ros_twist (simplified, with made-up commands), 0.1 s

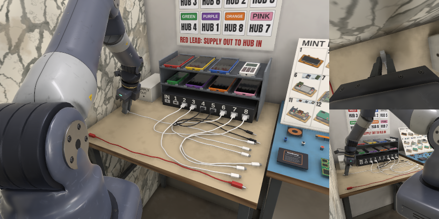R 655 56 14, 12 28 -95, 92 -40 0, 15. Base. Camera -161 -204 471, 87 10 -49, 7 -100 -7

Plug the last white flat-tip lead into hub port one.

twist: {linear: {x: 0.020, y: -0.019, z: 0.078}, angular: {x: 0.05, y: 0.00, z: -0.19}}
gripper: {position: 0.000}
cmd_vel: {linear: {x: 0.000, y: 0.000}, angular: {z: 0.00}}
